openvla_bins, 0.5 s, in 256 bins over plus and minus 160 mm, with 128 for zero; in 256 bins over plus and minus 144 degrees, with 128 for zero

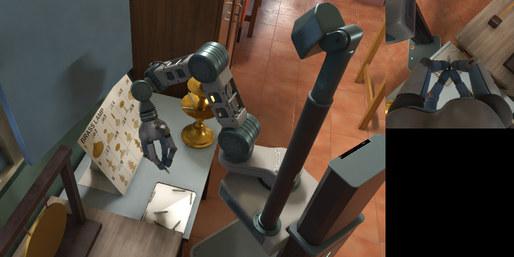R -103 120 1267, 26 94 23, -92 17 34, 8, tips 0 -17 158, 17 0 157, 0 10 155, -11 0 155. Base. Camera 1217, 7 -69 -72

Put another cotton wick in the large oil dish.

174 57 132 134 134 137 0 128 128 128 128 128 128 128 128 128 128 128 128 128 128 128
